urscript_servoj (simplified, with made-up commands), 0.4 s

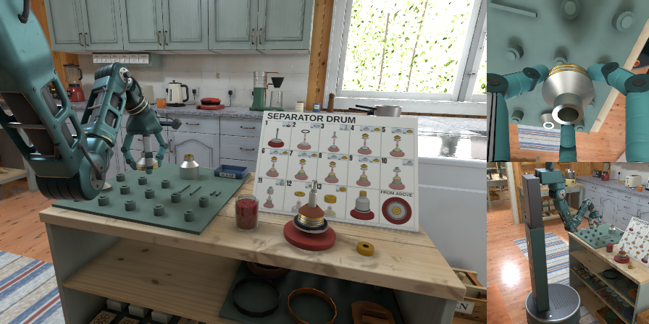R joints -23 18 120 -23 -103 -158, 462 104 114, 0 -1 -100, -98 21 0, 52, tips 0 -34 152, 30 17 153, -30 17 153. Torso joints 628. Base. Camera -102 -421 340, 89 37 -28, 39 -92 3
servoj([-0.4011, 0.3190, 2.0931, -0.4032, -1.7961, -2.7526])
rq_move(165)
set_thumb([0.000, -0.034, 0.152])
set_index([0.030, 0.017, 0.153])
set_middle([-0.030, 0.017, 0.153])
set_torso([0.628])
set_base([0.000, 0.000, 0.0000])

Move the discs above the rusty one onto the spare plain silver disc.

servoj([-0.6049, 0.3851, 1.9098, -0.3728, -1.6853, -2.7125])
rq_move(191)
set_thumb([0.000, -0.030, 0.151])
set_index([0.025, 0.015, 0.151])
set_middle([-0.025, 0.014, 0.151])
set_base([0.000, 0.000, 0.0001])
